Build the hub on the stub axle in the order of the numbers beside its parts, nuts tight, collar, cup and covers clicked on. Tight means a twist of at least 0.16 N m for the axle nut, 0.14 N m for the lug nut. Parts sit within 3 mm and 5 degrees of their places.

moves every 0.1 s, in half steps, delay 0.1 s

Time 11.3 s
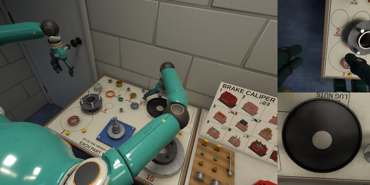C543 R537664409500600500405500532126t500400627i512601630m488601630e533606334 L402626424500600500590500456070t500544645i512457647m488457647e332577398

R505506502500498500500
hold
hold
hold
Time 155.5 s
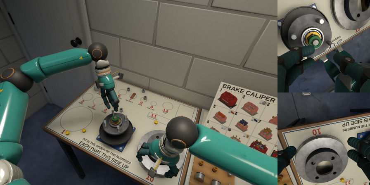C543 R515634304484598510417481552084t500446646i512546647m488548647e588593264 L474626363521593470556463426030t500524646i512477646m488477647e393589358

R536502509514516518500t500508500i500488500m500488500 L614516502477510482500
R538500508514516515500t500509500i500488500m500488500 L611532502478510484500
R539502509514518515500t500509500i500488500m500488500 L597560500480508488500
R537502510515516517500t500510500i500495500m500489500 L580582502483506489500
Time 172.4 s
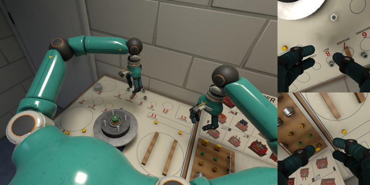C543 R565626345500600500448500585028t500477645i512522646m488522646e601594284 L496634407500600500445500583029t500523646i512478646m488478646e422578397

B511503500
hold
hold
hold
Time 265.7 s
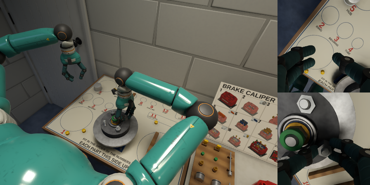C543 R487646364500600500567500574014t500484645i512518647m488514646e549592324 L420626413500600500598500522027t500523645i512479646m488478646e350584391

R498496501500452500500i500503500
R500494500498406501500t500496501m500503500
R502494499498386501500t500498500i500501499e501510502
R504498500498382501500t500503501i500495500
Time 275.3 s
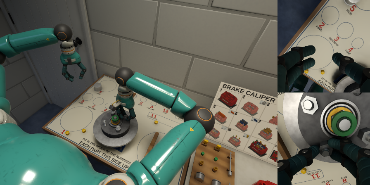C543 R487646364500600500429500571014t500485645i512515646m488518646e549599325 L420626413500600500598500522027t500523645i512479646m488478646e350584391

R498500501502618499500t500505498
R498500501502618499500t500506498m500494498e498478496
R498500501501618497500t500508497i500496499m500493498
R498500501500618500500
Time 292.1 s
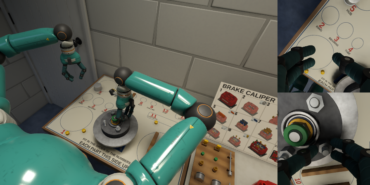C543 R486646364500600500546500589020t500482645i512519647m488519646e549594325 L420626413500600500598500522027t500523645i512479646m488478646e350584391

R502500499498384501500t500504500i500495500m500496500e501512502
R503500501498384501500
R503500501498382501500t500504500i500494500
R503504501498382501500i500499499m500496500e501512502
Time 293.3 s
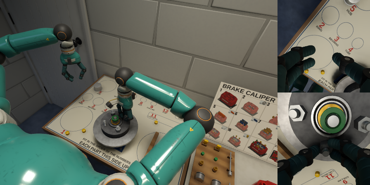C543 R487646364500600500446500584014t500485645i512515646m488518647e549599325 L420626413500600500598500522027t500523645i512479646m488478646e350584391

R500500500502508499500t500496500i500504500m500503500
R500502500502538499500t500496500i500504500m500503500
R500502500500564500500m500501500
R500506500500546500500t500498500
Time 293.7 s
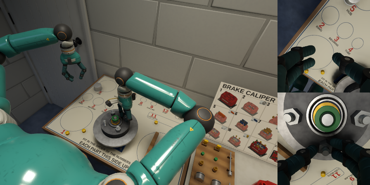C543 R487646364500600500464500593022t500481645i512519646m488521647e549599325 L420626413500600500598500522027t500523645i512479646m488478646e350584391

R500512500
R499510498500502500500t500499500
hold
hold
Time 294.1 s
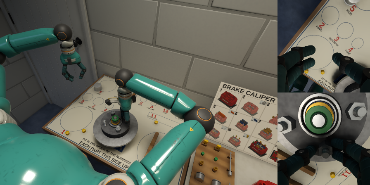C543 R487648364500600500477500597024t500479645i512520647m488520647e550599325 L420626413500600500598500522027t500523645i512479646m488478646e350584391

hold
R500500500500492500500t500505500i500495500m500494500e501492497
R500500500500486500500
Rt500505500i500495500
R500500500500502500500t500505500i500501500m500500499
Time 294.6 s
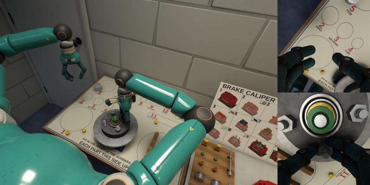C543 R487648364500600500472500596018t500482646i512518647m488518647e550598325 L420626413500600500598500522027t500523645i512479646m488478646e350584391

R500500500500516500500t500505500
R500500500500530500500t500508496i500492497m500491497
R500500500500536500500t500516492i500483494m500483494
R498500501500536500500t500520489i500479492m500481493
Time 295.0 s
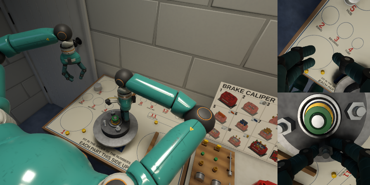C543 R487648364500600500483500599015t500486646i512518647m488517646e550598325 L420626413500600500598500522027t500523645i512479646m488478646e350584391

R498498501500536500500t500516493i500484494m500487496
R498498501500536500500t500517492i500484494
R498498501502538499500t500520490i500483493m500486495
R498498501502538499500t500522488i500481492m500484493
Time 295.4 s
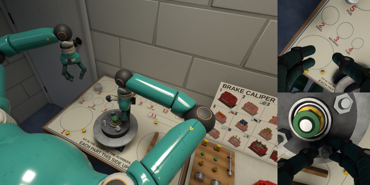C543 R487648364500600500510500599012t500486645i512516646m488514646e549597325 L420626413500600500598500522027t500523645i512479646m488478646e350584391

R498498501500536500500t500523487i500480491m500483492
R498498501500534500500m500484493
R498498501500522500500
hold
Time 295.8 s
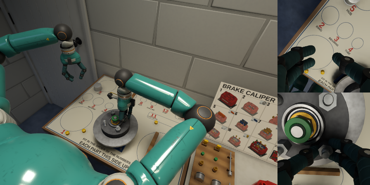C543 R487648364500600500537500593011t500486645i512516646m488513646e549597325 L420626413500600500598500522027t500523645i512479646m488478646e350584391

hold
R500500500
hold
R498500501
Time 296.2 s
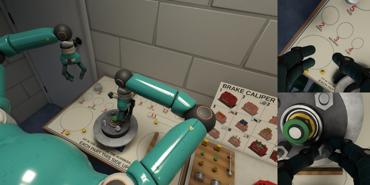C543 R487648364500600500540500592011t500486645i512516646m488512646e550597325 L420626413500600500598500522027t500523645i512479646m488478646e350584391

hold
Rt500519490i500481492m500488495 L502500499
R498498501500498500500t500508496i500492497m500495498 L521504498500488500500
R496498502t500499500i500501500m500501500 L550510497500470500500
R496498502t500498500i500502500m500502500 L580516495500452500500
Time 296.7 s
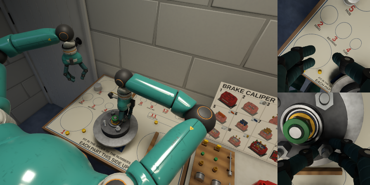C543 R487648364500600500539500592012t500486645i512516647m488513646e550597325 L422626413500600500597500525027t500523645i512479646m488478646e352584392

Rt500498500i500503500m500503500 L604520492500440500500
R498498501t500498500i500503500m500503500 L613522489500434500500
R500496500t500498500 L612520490500434500500e600496516
R502478499500498500500i500501500m500502500 L593518493502446499500e584492506
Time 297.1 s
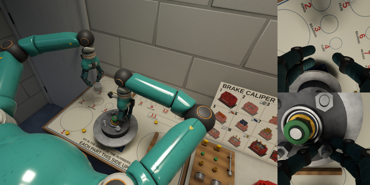C543 R486647364500600500539500592019t500482645i512520647m488517646e549597325 L446631411500600500573501568027t500523645i512479646m488478646e371584398

R505456497i500501500 L569512494502460499500
R527442486t500497500i500502500m500504500 L538506496499476498500
R556440473t500496500
R579452462498502501500
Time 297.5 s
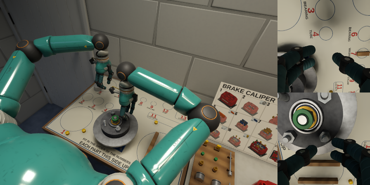C543 R491638362500600500538500592023t500480645i512521647m488519646e550593323 L459633410500600499553501585027t500523645i512479646m488478646e386583399

R592468455m500502500 L499500498502500499500
R598478454
R598478454500500500500e542492402
R593478454e531486403
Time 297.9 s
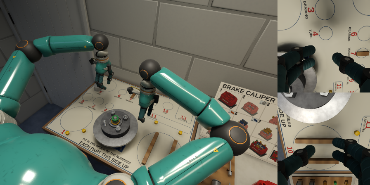C543 R511630353500600500539500592028t500477645i512522647m488522646e561590305 L459633410500600500553500585027t500523645i512479646m488478646e385583399

R592480455
R576484463498502501500
R554488474
R529494487
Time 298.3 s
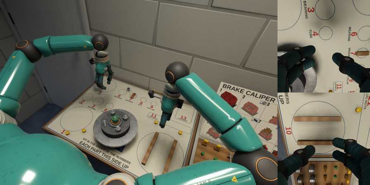C543 R529626344499600500540500592028t500477645i512522647m488522646e567589284 L459633410500600500553500585027t500523645i512479646m488478646e385583399

hold
R500500500
hold
hold
B507497500
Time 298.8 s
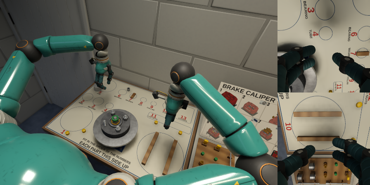C543 R532626343499600500540500592028t500477645i512522647m488522646e567588281 L459633410500600500553500585027t500523645i512479646m488478646e385583399

B520492500
B534486499
B541483499
B539484499
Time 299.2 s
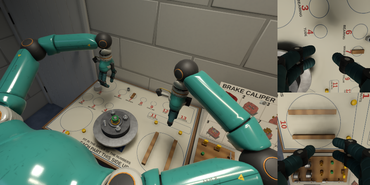C543 R537625348500600500540500592028t500477645i512522647m488522646e574588287 L465633415501600501554499584027t500523645i512479646m488478646e392583404

B528489500
B513495500
hold
hold
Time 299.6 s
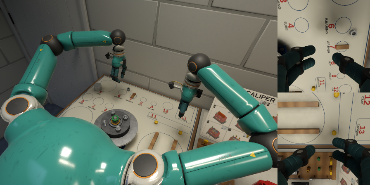C543 R549626359499600499540501592028t500477645i512522647m488522646e584588296 L476634426500600500554500584027t500523645i512479646m488478646e402583414

hold
hold
hold
hold
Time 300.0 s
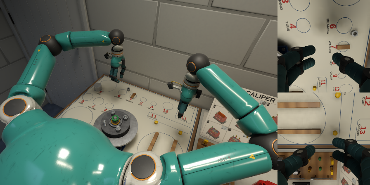C543 R548626357500600500540500592028t500477645i512522647m488522646e583588295 L475633424500600500554500584027t500523645i512479646m488478646e402583413

hold
L509520518
L518542540
L528564558
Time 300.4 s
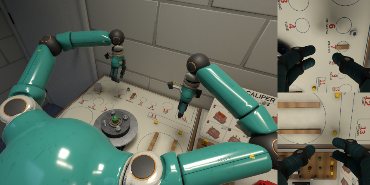C543 R548626357500600500540500592028t500477645i512522647m488522646e583588296 L475634425500600500554499584027t500523645i512479646m488478646e402584414

L534574570
L535580576
L533578573
L528564558
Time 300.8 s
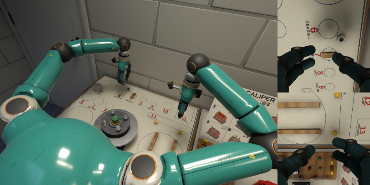C543 R548626357500600500540500592028t500477645i512522647m488522646e583588296 L482648438500600500554500584027t500523645i512479646m488478646e412593415

L519544542
L509522522
L504508507
hold
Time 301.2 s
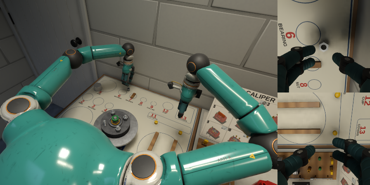C543 R548626357500600500540500592028t500477645i512522647m488522646e583588296 L487661450500600500554500584027t500523645i512479646m488478646e421600414

L500500500
L500504500
L501526497500498500500
L503548496500496500500
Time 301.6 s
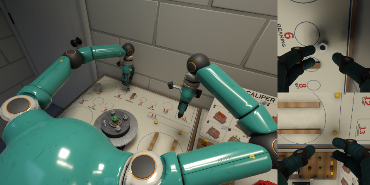C543 R548626357500600500540500592028t500477645i512522647m488522646e583588296 L487662450500600500554500584027t500523645i512479646m488478646e421600414

L503554496500496500500
L502548499t500496500i500503500m500503500
L500530500i500504500m500504500
L500512500t500496500
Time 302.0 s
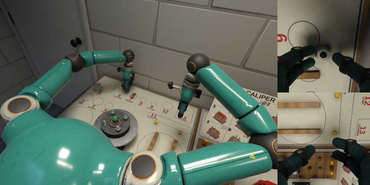C543 R548626357500600500540500592028t500477645i512522647m488522646e583588296 L487672449500600500552500586026t500522645i512479646m488479646e422606415

Lt500496500i500504500m500504500
Lt500496500i500504500m500504500
Lt500496500i500504500m500504500
Lt500501500i500499500m500504500
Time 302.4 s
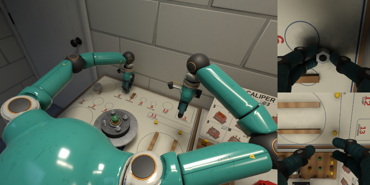C543 R548626357500600500540500592028t500477645i512522647m488522646e583588296 L487674449500600500552500586017t500517645i512484646m488483646e422607415

Lt500498499i500501499m500501499
Lt500494497i500504498m500503498
Lt500491497i500506498m500504498
Lt500493498i500504499
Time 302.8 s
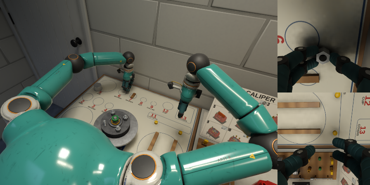C543 R548626357500600500540500592028t500477645i512522647m488522646e583588296 L487674449500600500552500586015t500516645i512484646m488485646e422607415

Li500505499
hold
L500496500
L497476495500504500500
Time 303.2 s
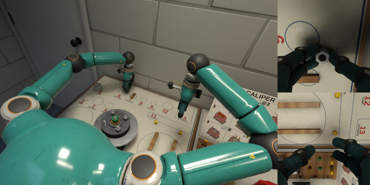C543 R548626357500600500540500592028t500477645i512522647m488522646e583588296 L487674449500600500552500586014t500515645i512484646m488485646e422607415

L494452483500510500500
L486442451500526500500t500494498i500506498m500505499
L477442422500544500500
L470446407498554501500t500493497e445456503
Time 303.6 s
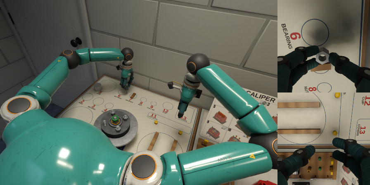C543 R548626357499600500540500592028t500477645i512522647m488522646e583588296 L485664442500600501564500577014t500515645i512484646m488485646e417601416

L468448404498556501500t500492497i500507498m500506498
L469450401498558501500
L469452401498558501500t500492497
L471452400498558501500m500507498
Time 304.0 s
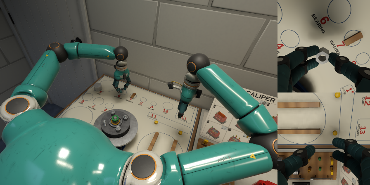C543 R548626357499600500540500592028t500477645i512522647m488522646e584588295 L479653424500600501588500548013t500515645i512485646m488485646e405593416

L469450401498558501500
L469450401498558501500
L470452403499556503500e491468491
L471452405499556503500e499466489
